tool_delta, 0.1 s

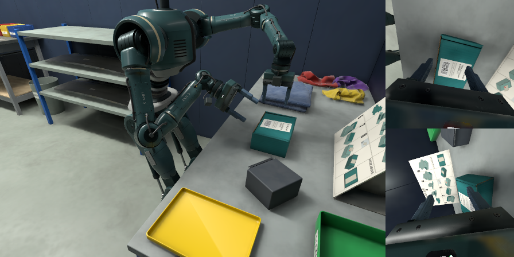R 205 367 761, 80 41 -44, -36 91 19, 80. L 342 383 884, 2 100 0, 88 -1 -47, 78. Base. Camera 1341, 0 50 86, 100 0 0

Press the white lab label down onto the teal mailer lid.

R500500500 L549492474500500500502
